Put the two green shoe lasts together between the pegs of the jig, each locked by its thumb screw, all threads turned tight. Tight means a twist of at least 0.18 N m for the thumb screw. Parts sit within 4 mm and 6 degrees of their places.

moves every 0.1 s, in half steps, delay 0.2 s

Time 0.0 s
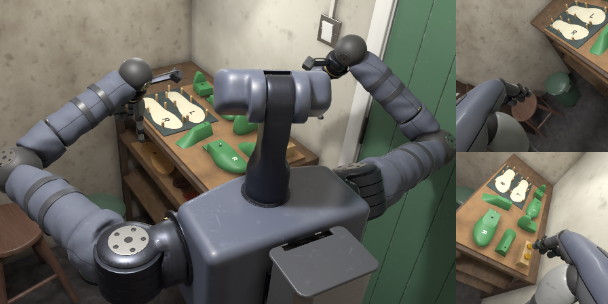C534 R565650533500600500455500590096t515488623i521606624m504606625r487607622l472604602e635650486 L450660511500600500545500411096t515512623i521394624m504394625r487393622l472396602e409640434

hold
B503500504
B509500516
B518501532
R491502505 L492504503 B527501547
B533502557
R491502505 B537502564
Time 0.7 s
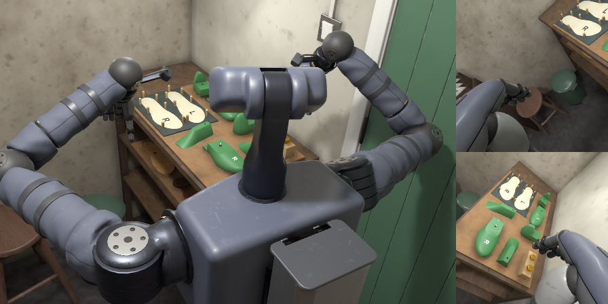C534 R553650540499600500449499586096t515488623i521606624m504606625r487607622l472604602e628650494 L441659510499600500551501414096t515512623i521394624m504394625r487393622l472396602e405640432

L496500498 B540502568
B540502568
R499498497 B537502565
B533502557
B527502546
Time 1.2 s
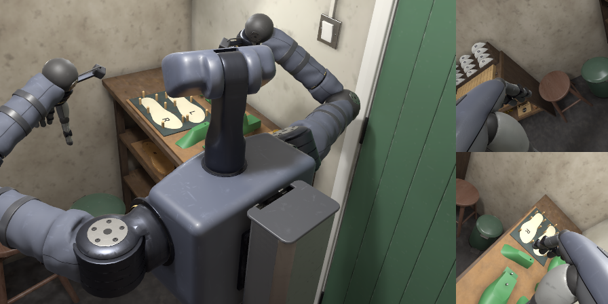C534 R502651559500600500429500571096t515488623i521606624m504606625r487607622l472604602e588650533 L401660502500600500571500429096t515512623i521394624m504394625r487393622l472396602e387640417

R505498498 B519501533
L507496499 B510501516
R513498497 L511496501
hold
hold
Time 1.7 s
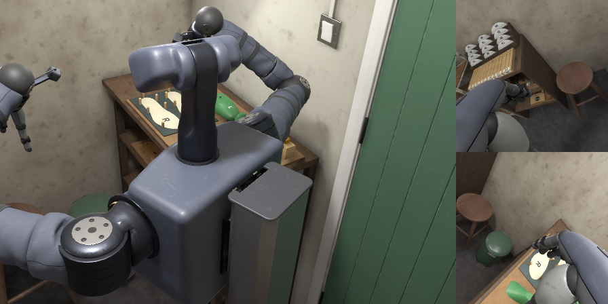C534 R474651563501600500421500561096t515488623i521606624m504606625r487607622l472604602e558650551 L381660493500600500579500439096t515512623i521394624m504394625r487393622l472396602e378640405

hold
hold
hold
hold
hold
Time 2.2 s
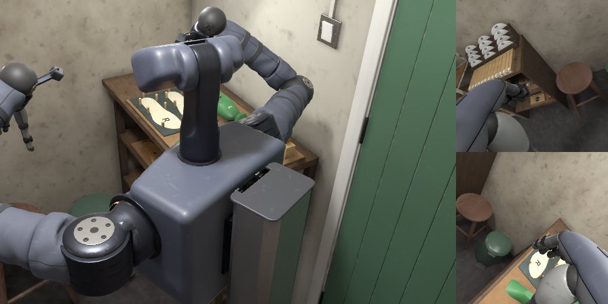C534 R475650563500600500421500561096t515488623i521606624m504606625r487607622l472604602e559650551 L382660493500600500579500439096t515512623i521394624m504394625r487393622l472396602e378640406

B502500499
B508500497
B516500494
B525500490
B533499485
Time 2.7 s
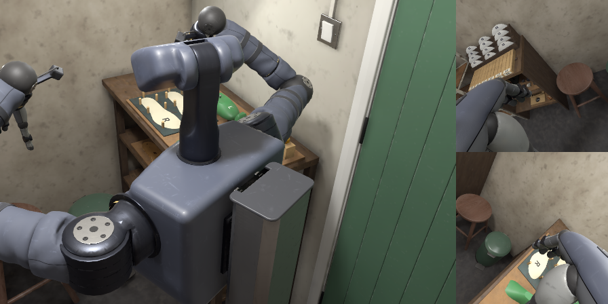C534 R474650564500600500421500561096t515488623i521606624m504606625r487607622l472604602e558650552 L381660494499600500579501439096t515512623i521394624m504394625r487393622l472396602e377640407

B540499482
B547499482
B553499481
B558498479
L498502504 B562498478
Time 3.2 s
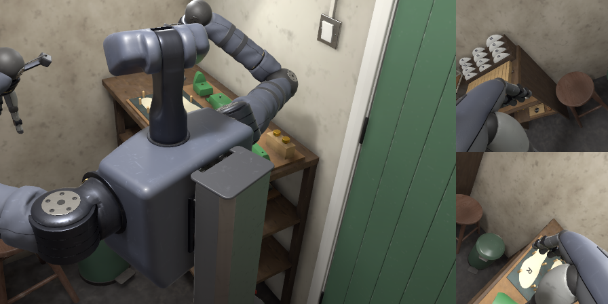C534 R465650579500600500424500565096t515488623i521606624m504606625r487607622l472604602e549650561 L368660515500600500576500435096t515512623i521394624m504394625r487393622l472396602e361640425

R501502503 B565498478
B567498478
B568498478
B569498478
B568498478
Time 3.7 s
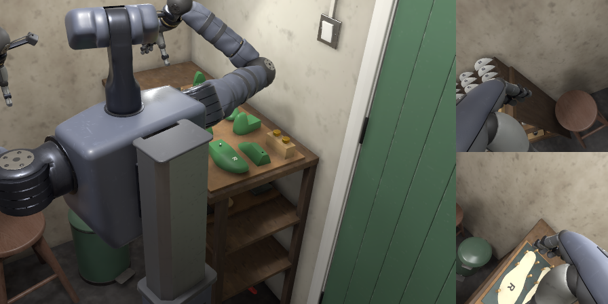C534 R452650605500600500430500572096t515488623i521606624m504606625r487607622l472604602e535650579 L350660550500600500570500428096t515512623i521394624m504394625r487393622l472396602e336640460

B565498479
B562499481
B558499482
R499498497 L500498496 B553499482
B546499484
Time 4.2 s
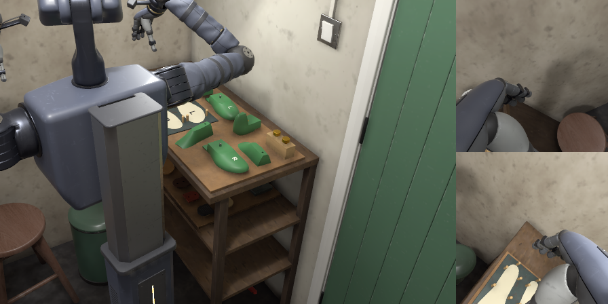C534 R439651633500600500436500577096t515488623i521606624m504606625r487607622l472604602e520650600 L333660586500600500564500423096t515512623i521394624m504394625r487393622l472396602e312640498

B540499488
B533499490
B525499492
B517500495
B508500499
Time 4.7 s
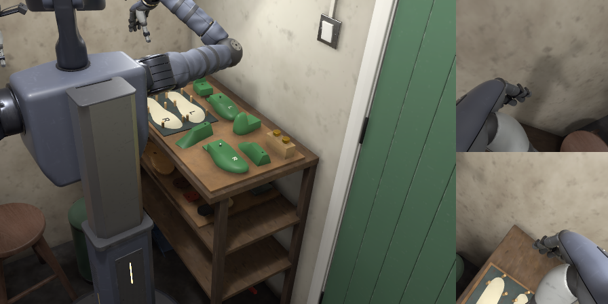C534 R433651651500600500441500581096t515488623i521606624m504606625r487607622l472604602e511650615 L324660610500600500559500419096t515512623i521394624m504394625r487393622l472396602e297640525

B502500498
B500500494
B500500487
B499500481
B500500476
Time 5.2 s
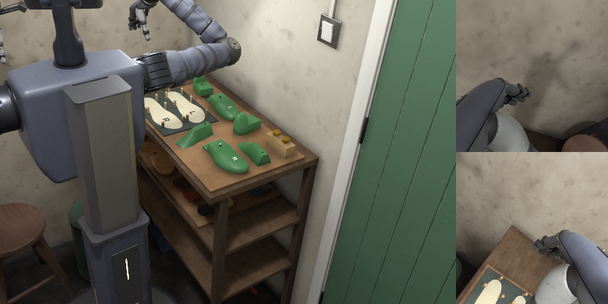C534 R433650653500600500442500581096t515488623i521606624m504606625r487607622l472604602e510650618 L324660613500600500558500419096t515512623i521394624m504394625r487393622l472396602e295640531

R503500499 L502500501 B500500471
B500500466
B500500461
R503500499 B500500457
L502500501 B500500452
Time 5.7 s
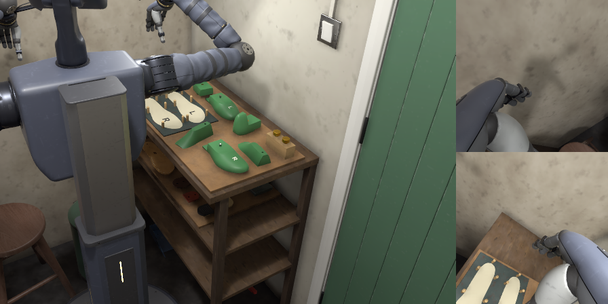C534 R449650651500600500451500587096t515488623i521606624m504606625r487607622l472604602e520650608 L336660624500600500549500413096t515512623i521394624m504394625r487393622l472396602e298640543

B500500447
B500500443
R503498499 B500500439
B500500435
L502500501 B500500432
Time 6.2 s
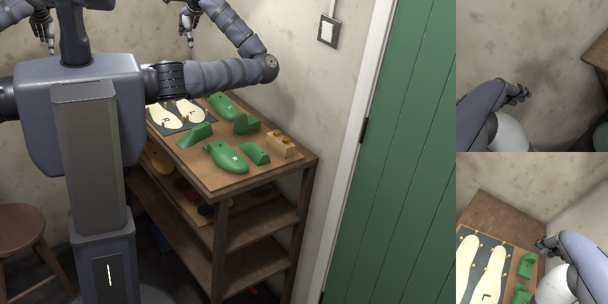C534 R478651642500600500470500595096t515488623i521606624m504606625r487607622l472604602e538650587 L362660639500600500530500405096t515512623i521394624m504394625r487393622l472396602e307640566

B500500429
B500500426
B500500423
B500500421
B500500419
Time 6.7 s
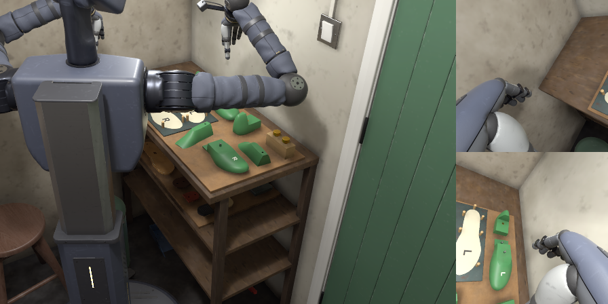C534 R513650622500600500497500600096t515488623i521606624m504606625r487607622l472604602e555649553 L400660650500600500503500400096t515512623i521394624m504394625r487393622l472396602e327640595

B500500418
B500499417
B500499417
B500499416
L499498497 B500499416
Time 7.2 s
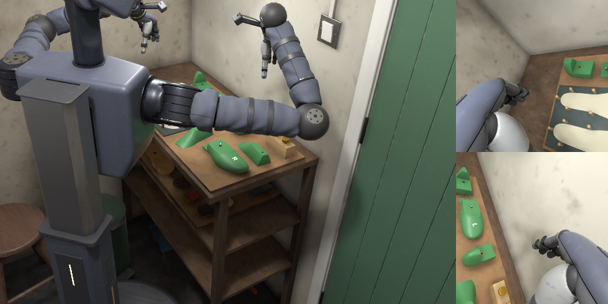C534 R542650592500600500525500597096t515488623i521606624m504606625r487607622l472604602e563649509 L441660651500600500475500403096t515512623i521394624m504394625r487393622l472396602e359640620

R499500497 B500499417
B499499418
B499499419
B500499420
B500499422
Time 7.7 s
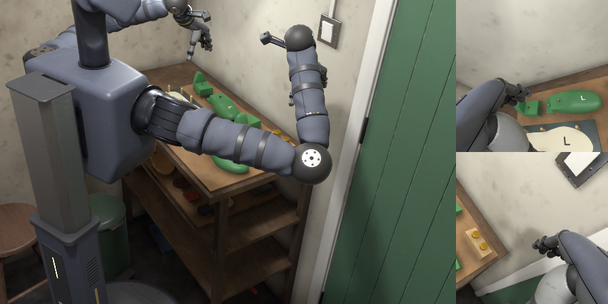C534 R563651545500600500557500582096t515488623i521606624m504606625r487607622l472604602e556649464 L490660635500600500443500418096t515512623i521394624m504394625r487393622l472396602e398640634

B500499425
L499500502 B500499429
B499499432
R499498502 B499499435
B500499438
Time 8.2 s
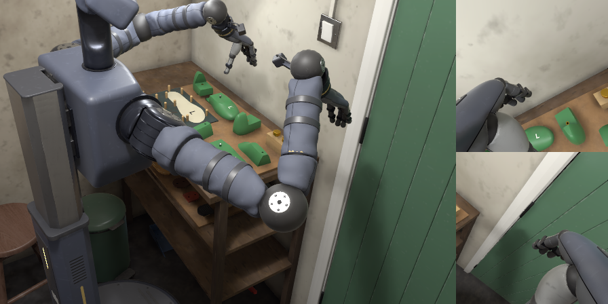C534 R568651502500600500578500562096t515488623i521606624m504606625r487607622l472604602e538649426 L524660610500600500422500438096t515512623i521394624m504394625r487393622l472396602e437640635

B500499442
B499499447
R499500502 B499499451
B499499456
L497500501 B500499461
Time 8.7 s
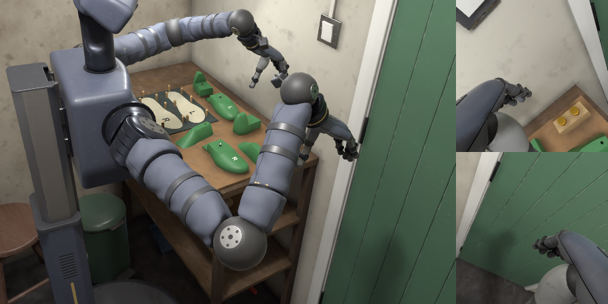C534 R564651470500600500590500543096t515488623i521606624m504606625r487607622l472604602e516650402 L545660584500600500410500457096t515512623i521394624m504394625r487393622l472396602e466640628

B500499466
R501500503 B500499471
L500500504 B499499477
B499499482
R498498504 L496498503 B499499488
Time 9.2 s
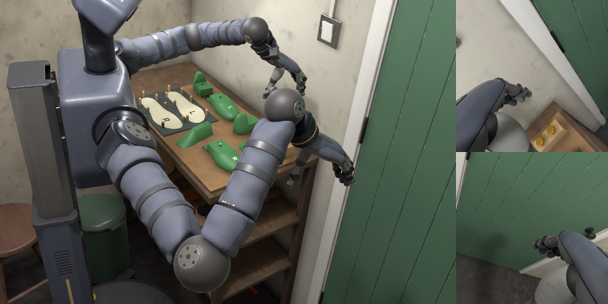C534 R557651451500600500595500530096t515488623i521606624m504606625r487607622l472604602e500650390 L554660567500600500405500470096t515512623i521394624m504394625r487393622l472396602e483640621

B500499493
hold
hold
hold
hold
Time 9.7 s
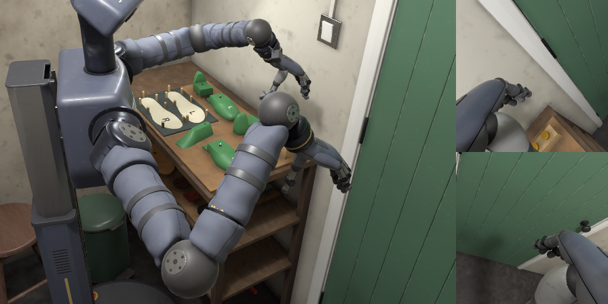C534 R555650447500600500596500527096t515488623i521606624m504606625r487607622l472604602e495650387 L555660563500600500404500473096t515512623i521394624m504394625r487393622l472396602e488640618

hold
hold
hold
L496488507t500497501i500501500m500501500r500502500l500501501 B500500500
L492480516500498500500t500492502i500504501m500502500
L481494539500496500500t500496501i500502501
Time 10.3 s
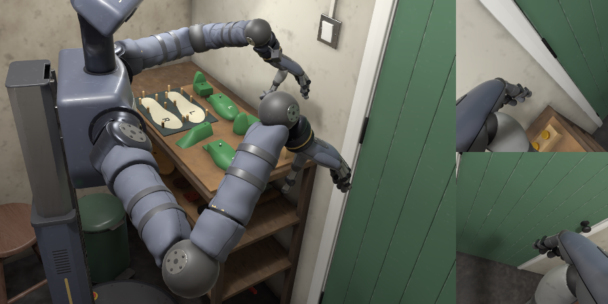C534 R555650447500600500596500527096t515488623i521606624m504606625r487607622l472604602e495650387 L555660563500600500404500473096t515512623i521394624m504394625r487393622l472396602e487640619

L471514564500494500500t500501500i500499500
L461532583500492500500i500499500
L458542595500492500500
L457546597500492500500e414524565
L456548594500492500500
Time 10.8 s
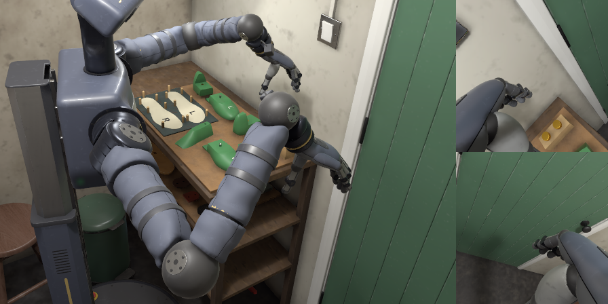C534 R555650447500600500596500527096t515488623i521606624m504606625r487607622l472604602e495650387 L549661576500600500405500469096t515510624i521395625m504396625r488395622l472397603e478642628

L455550591500492500500
L457550592500492500500
L458550593500492500500
L458552593499490502500
L456554594499490502500
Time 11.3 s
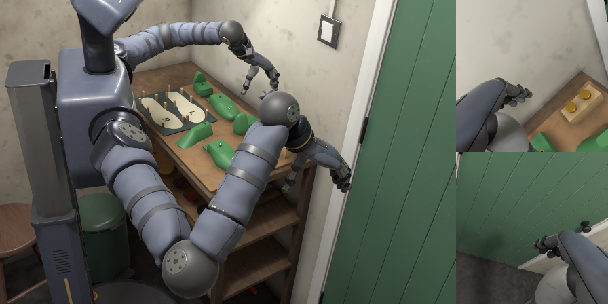C534 R555650447500600500596500527096t515488623i521606624m504606625r487607622l472604602e495650387 L537675603501600500408501461096t515510624i521396625m504396625r488395622l472397603e453649643

L457554592500492500500
L457552592500492500500
L457552592500490500500
L458554591500490500500
L458554589502492501500
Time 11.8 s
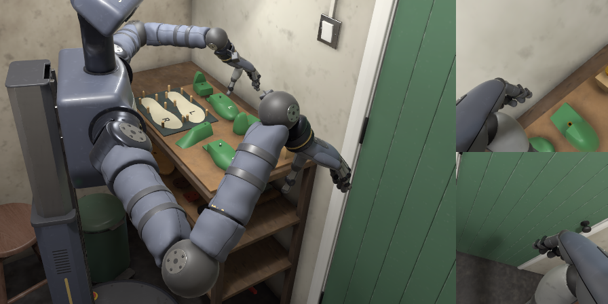C534 R555650447500600500596500527096t515488623i521606624m504606625r487607622l472604602e495650387 L524690629500600499411500454096t515510624i521396625m504396625r488395622l472397603e428650648

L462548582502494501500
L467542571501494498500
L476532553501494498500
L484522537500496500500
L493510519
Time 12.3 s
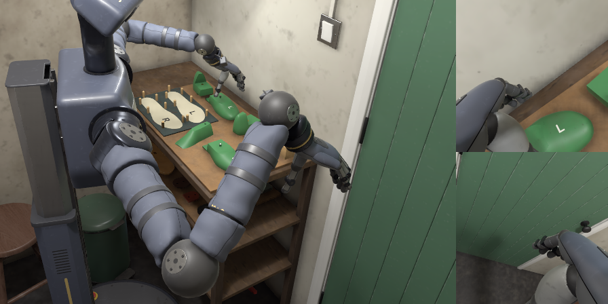C534 R555650447500600500596500527096t515488623i521606624m504606625r487607622l472604602e495650387 L514704652500600500415500448096t515510624i521396625m504396625r488395622l472397603e412647648

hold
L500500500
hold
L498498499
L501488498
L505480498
